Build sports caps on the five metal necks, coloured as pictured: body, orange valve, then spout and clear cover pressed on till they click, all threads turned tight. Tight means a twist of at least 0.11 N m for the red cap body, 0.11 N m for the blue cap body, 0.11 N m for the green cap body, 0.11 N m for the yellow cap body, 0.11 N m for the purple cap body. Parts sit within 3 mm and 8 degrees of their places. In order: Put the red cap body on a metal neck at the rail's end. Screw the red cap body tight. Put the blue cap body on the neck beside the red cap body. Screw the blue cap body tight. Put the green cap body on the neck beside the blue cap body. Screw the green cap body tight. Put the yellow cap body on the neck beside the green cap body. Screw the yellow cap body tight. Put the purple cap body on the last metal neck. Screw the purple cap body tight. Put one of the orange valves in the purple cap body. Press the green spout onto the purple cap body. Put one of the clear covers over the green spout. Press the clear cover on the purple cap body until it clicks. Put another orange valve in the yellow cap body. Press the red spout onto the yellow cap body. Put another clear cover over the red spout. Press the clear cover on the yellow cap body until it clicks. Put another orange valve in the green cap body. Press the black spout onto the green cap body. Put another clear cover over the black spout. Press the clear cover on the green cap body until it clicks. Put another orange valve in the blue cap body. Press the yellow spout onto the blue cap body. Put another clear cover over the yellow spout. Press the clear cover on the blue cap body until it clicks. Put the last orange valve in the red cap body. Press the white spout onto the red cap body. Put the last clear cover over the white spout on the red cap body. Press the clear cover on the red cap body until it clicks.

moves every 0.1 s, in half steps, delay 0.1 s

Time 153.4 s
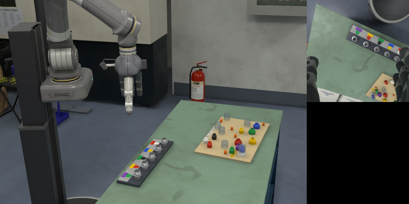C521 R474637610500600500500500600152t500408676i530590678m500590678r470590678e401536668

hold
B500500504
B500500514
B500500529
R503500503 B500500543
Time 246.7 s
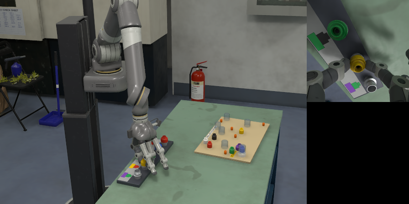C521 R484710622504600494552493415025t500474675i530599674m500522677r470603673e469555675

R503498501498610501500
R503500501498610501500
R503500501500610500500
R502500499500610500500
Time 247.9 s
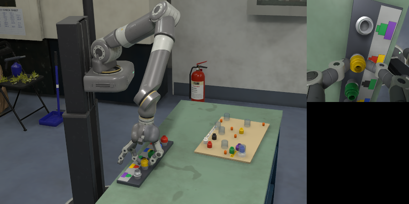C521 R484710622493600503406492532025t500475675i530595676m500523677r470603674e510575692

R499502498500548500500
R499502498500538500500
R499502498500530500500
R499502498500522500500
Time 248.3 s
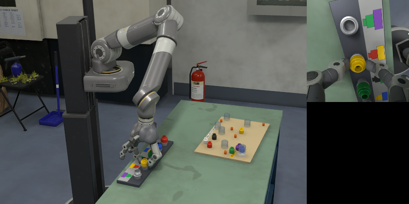C521 R484710622494600505422493562025t500475675i530595676m500523678r470603674e513580693

R497502499500516500500
hold
R496502498
R496502498501502502500
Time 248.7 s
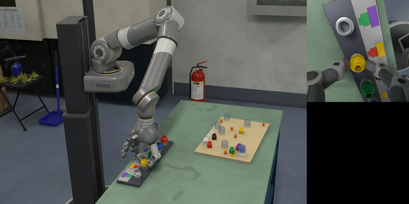C521 R484710622495600505428493569025t500475675i530595676m500523678r470603674e514581693

hold
hold
Rt500515495m500474490r500505497
R497500499t500506498m500490497r500502499
Rt500499500m500501500r500499500
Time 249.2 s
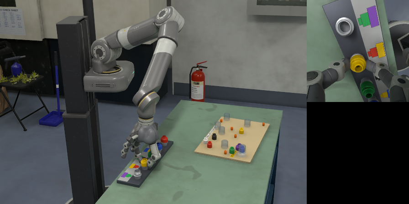C521 R484710622494600505428492569025t500475675i530595676m500523678r470603673e514581693

Rt500498500m500502500r500498501
Rt500497500m500502500
Rt500496500m500503500
Rt500492500i500513493m500507499r500510494
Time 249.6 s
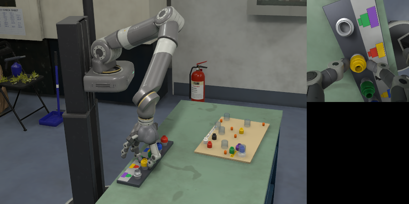C521 R484710622494600505428492569031t500472675i530595676m500526678r470603673e514581693

Rt500494501i500520489m500506500r500514491
Rm500504500
R500492500i500514490r500508494
R500480500i500511491r500505496
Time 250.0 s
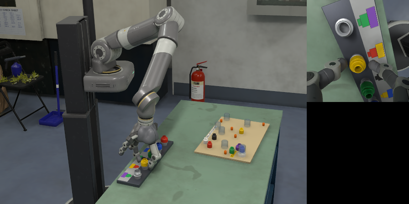C521 R484710622494600505428492569043t500466676i530612667m500532678r470614666e514581693

R509466504500492500500i500509493r500505496
R524450509501480497500r500505496
R552452520502456496500i500502498r500505496
R584470530502430496500r500505495
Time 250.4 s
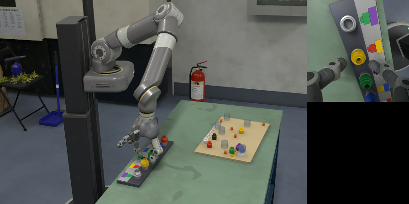C521 R486703623495600505424493564044t500465676i530624657m500532678r470619662e513576696

R611488539501410494500i500501499
R623496544500398493500i500503497
R627498546500392493500i500503497
R629498545501392494500i500504496
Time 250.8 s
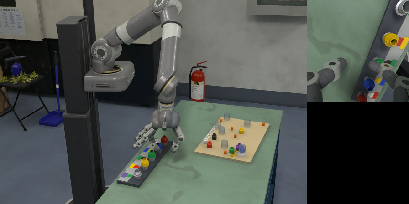C521 R509699631496600503400496505044t500465676i530621660m500532678r470624658e512567706

R629500545501394494500i500503497
R630500547501392494500i500503497
R630500547500392496500
R630498547497394495500
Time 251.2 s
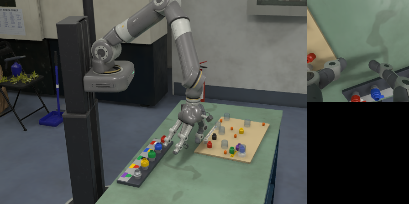C521 R537699641498600501430500429044t500465676i530620661m500532678r470624657e512565710

R627500546497394495500i500503497
R629500545498392497500i500503497
R623500544498396497500i500506494
R615502542496404498500
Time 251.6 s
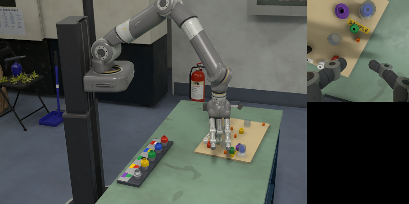C521 R566698651500600499506499400044t500465676i530618663m500532678r470624657e515569711

R594504534496422498500
R563508522499448498500
R532508511499472498500
R511506503499490498500
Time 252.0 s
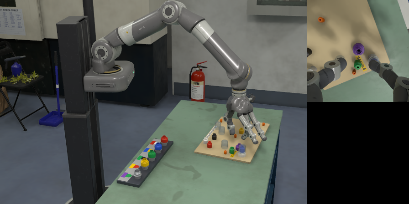C521 R587699658502600497561497421044t500465676i530619662m500532678r470624657e519576710

R500504500
hold
hold
hold
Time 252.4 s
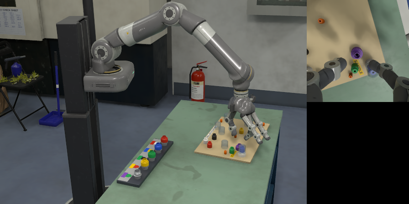C521 R588700659502600497564496424044t500465676i530619662m500532678r470624657e520577710

hold
R500510500
R500522500
R500538500
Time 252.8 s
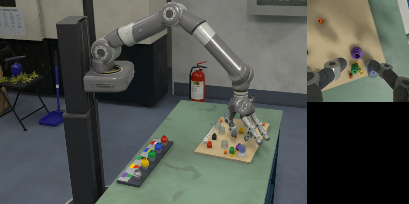C521 R588702659502600497564496423044t500465676i530619662m500532678r470624657e520577710

R502546499
R500546500
R501536502t500505500m500496500
R501524502m500495500
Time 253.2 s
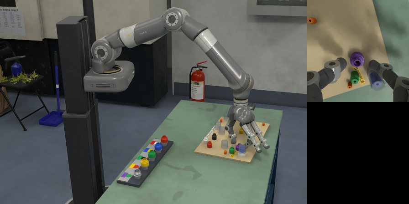C521 R588711659502600497564496423044t500465676i530619662m500532678r470624657e522583708

R500514500t500506500m500495500
R500508500t500506500m500495500
R500506500t500506500m500495500
Rt500506500m500495500
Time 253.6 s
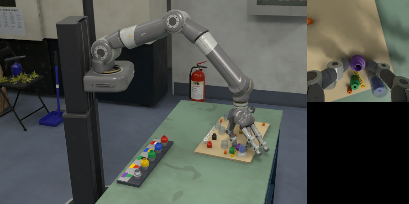C521 R588714659502600497564496423031t500472676i530619662m500526678r470624657e523585708

Rt500501500m500499500
Rt500505498i500504496m500492497r500498502
Rt500510497i500501499m500485495r500495505
Rt500513495i500496503m500481493r500493506
Ri500494504r500492506
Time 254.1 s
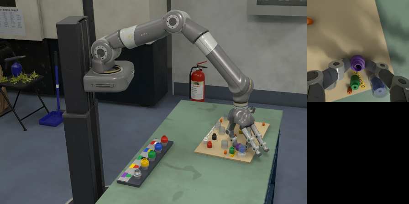C521 R588714659502600497564497423027t500474676i530617664m500524678r470622659e523585708

Rt500513496i500495504m500482494r500492506
Ri500498502r500492506
Rr500492505
Ri500499500r500492505
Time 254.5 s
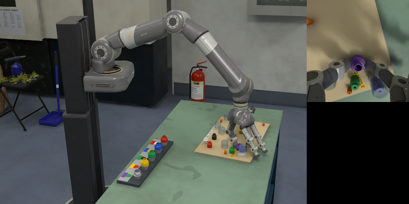C521 R588714659502600497564496423026t500474675i530609670m500524678r470612667e523585708

R499500498t500513496i500498501m500480493r500492505
R499490498t500514495i500496502m500479492r500492505
R498476501i500494503r500492505
R498450501i500494503
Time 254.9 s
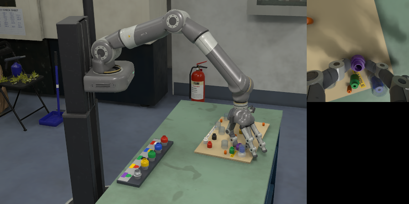C521 R588713659503600497564496423026t500474675i530606671m500524678r470602673e523585708

R497430499500498500500i500494503r500497501
R486428492501492502500i500494503
R467442485501486502500
R436464469501474502500i500496502r500497501
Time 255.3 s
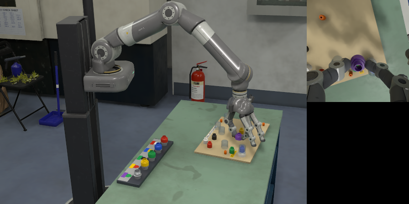C521 R586699658503600497567496426026t500475675i530599675m500524678r470597675e519576709

R408484453501462502500
R388496444501454502500
R382500441501450502500
R376500440503448501500
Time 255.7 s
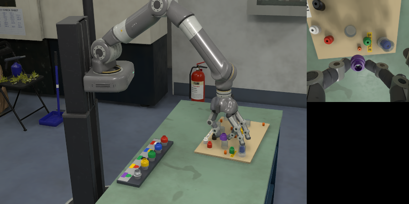C521 R565696648503600498586497449026t500475675i530596676m500524678r470595676e508565702

R376500440503450501500
R376500440500450500500
R379500441500448500500
R379500441500448500500
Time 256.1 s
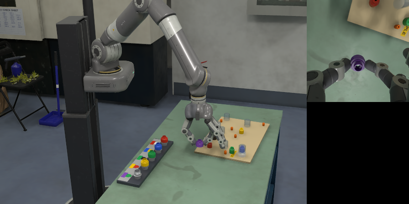C521 R538696635504600500599496487026t500475675i530596676m500524678r470595676e492558690

R378500439501450502500
R378500439501450502500
R377500442500448500500
R377500442500448500500
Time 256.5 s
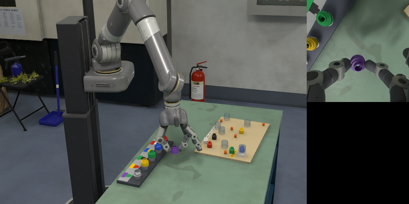C521 R511696621503600502597496526026t500475675i530596676m500524678r470595676e475555679

R379500441502450499500
R387502443502454499500
R399504450499458498500
R427506465499468498500
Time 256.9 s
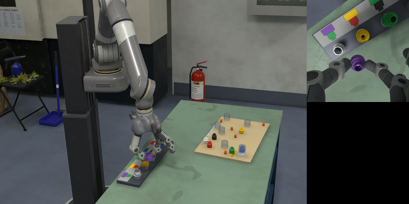C521 R485696609504600504581495559026t500475675i530596676m500524678r470595676e457556670

R454508479500482500500
R480508491500492500500
R496506498
hold
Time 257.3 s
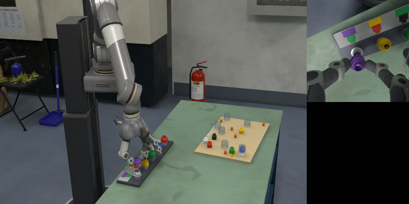C521 R476698605504600504572494569026t500475675i530596676m500524678r470595676e449558667

hold
R500500500
hold
R500502500i500499500m500477491
R499508503t500514495
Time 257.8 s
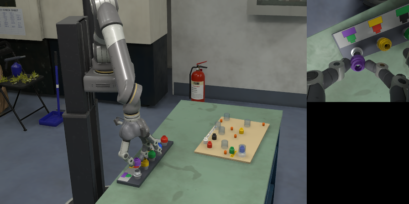C521 R477698605504600504572494569026t500475675i530596676m500524678r470595676e449558667

R499518503i500499500
R499530503t500515495
R500538500
R500536500
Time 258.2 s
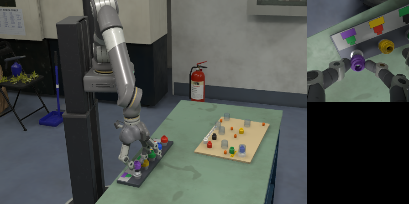C521 R476703605504600504572494569026t500475675i530594676m500524678r470595676e449560665

R500526500
R500516500
R500508500500504500500
R498504501500524500500
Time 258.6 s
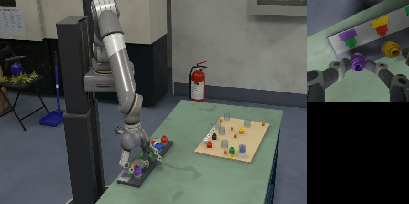C521 R477708605504600504573494569026t500475675i530594676m500524678r470595676e450564662

R498504501500550500500
R499504503500580500500e533492512
R501504502500600500500
R501504502500608500500
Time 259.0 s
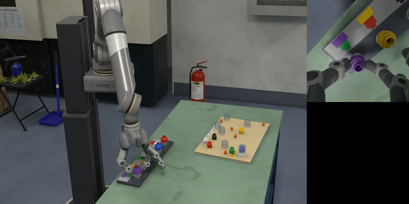C521 R477708605506600502595494529026t500475675i530594676m500524677r470595676e454563664

R501502502500610500500
R501502502500610500500
R501502502500610500500
R503502501500610500500
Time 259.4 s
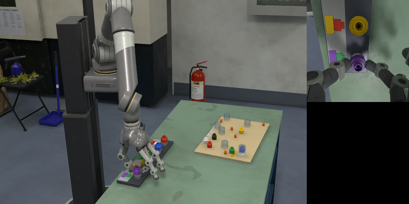C521 R477708605505600497586494450026t500475675i530594676m500524677r470595676e464561667

R503502501501612502500
R503502501501610502500
R503502501500608500500
R503500501500610500500
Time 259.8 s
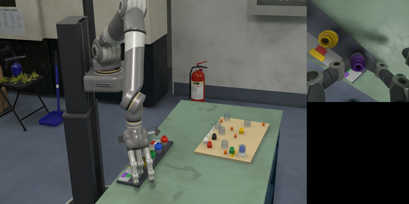C521 R477708605501600495520495402026t500475675i530594676m500524677r470595676e477563672

R502502499500610500500
R502502499500608500500
R502500499500608500500e569540523
R502500499501608502500
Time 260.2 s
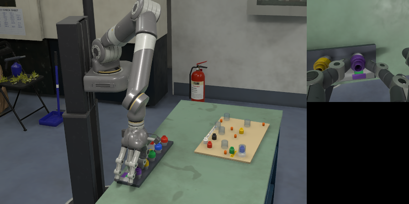C521 R477708605497600496440495420026t500475675i530594676m500524677r470595676e490568676

R502500499501608502500
R501500497498610501500
R499500498498608501500
R499500498500608500500
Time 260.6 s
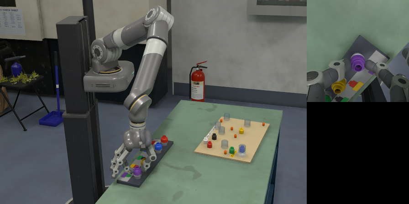C521 R477708605495600500401495491026t500475675i530594676m500524677r470595676e503579680

R499502498500604500500
R499500498500588500500
R500500500500568500500t500511497m500482494
R500500500500548500500t500504499m500494498
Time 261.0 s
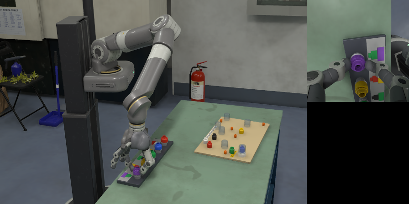C521 R477708605496600503419495559026t500475675i530594676m500524677r470595676e509588682

R500500500500532500500t500499500m500501500
R500502500500516500500t500498500m500502500
Rt500497500m500502500
R498500501500500500500t500496500m500503500
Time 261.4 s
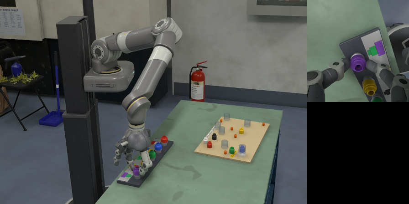C521 R477708605497600504433495574030t500473676i530594676m500526678r470595676e511591682

Rt500494500i500514493m500505500r500515492
Ri500520489r500517491
R500500500500496500500i500522486r500520488
R500500500500474500500i500516489r500516489
